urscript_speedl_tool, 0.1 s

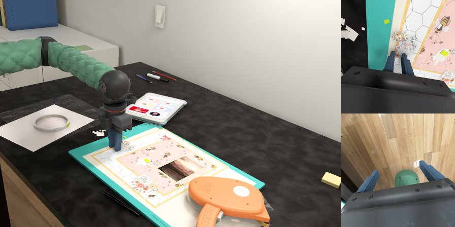R -310 429 129, 0 100 0, -71 0 -71, 110. L -134 582 938, 1 100 0, 71 -1 -71, 18. Camera 603, 3 44 90, 100 -8 0

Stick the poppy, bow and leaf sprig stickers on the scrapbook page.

speedl(in_tool([0.000, 0.000, 0.000, 0.00, 0.00, 0.00]), a=5) # right
rq_move(0) # right
speedl(in_tool([0.001, -0.001, 0.005, 0.00, 0.00, 0.00]), a=5) # left
rq_move(226) # left
